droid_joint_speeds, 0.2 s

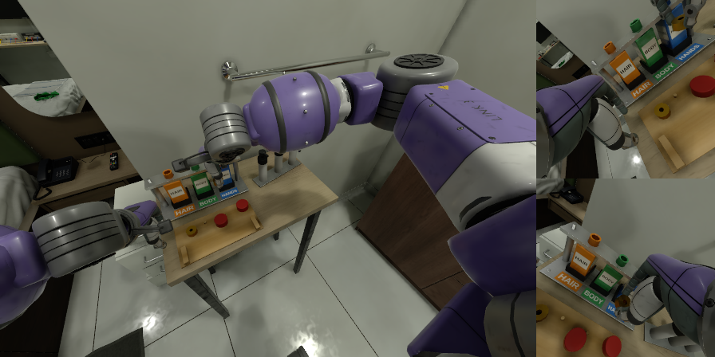R joints 128 40 -101 116 -130 73 -98, 548 -80 112, 4 0 -100, 100 5 4, 11, tips 15 28 124, 15 65 125, 7 44 67, -10 41 59. L joints 110 44 -94 125 37 -78 83, 495 85 51, 2 0 -100, -100 9 -2, 24, tips 15 -20 124, 15 -74 125, 6 -44 74, -10 -40 66. Torso joints 327. Base. Head -29 45. Camera 185 -39 450, 62 -34 -70, -48 -88 0

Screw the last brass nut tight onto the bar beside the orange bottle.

[0.22, 0.28, 0.09, -0.33, 0.39, -0.17, -0.55, 1.00, 0.000, 0.000, 0.000, 0.000, 0.000, 0.000, 0.000, 0.000, -0.008, 0.000, 0.005, -0.008, 0.01, -0.59, -0.01, -0.20, -0.05, -0.30, 0.30, 0.75, 0.000, 0.000, 0.000, 0.000, 0.000, 0.000, 0.000, 0.000, 0.000, 0.000, 0.000, 0.000, -0.002, 0.000, 0.000, 0.00, 0.00, 0.00]
